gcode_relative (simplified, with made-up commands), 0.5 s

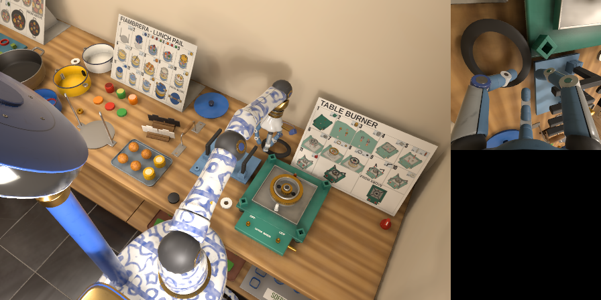R 646 40 926, -28 0 -96, -79 56 23, 36, tips 0 -26 146, 23 13 147, -23 13 147. Base. Camera -162 -278 2079, 49 31 -81, 54 -84 1

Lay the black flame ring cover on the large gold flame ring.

G91 G1 X-5.6 Y-0.1 Z-18.0 A0.0 B0.4 C0.5 S36.1
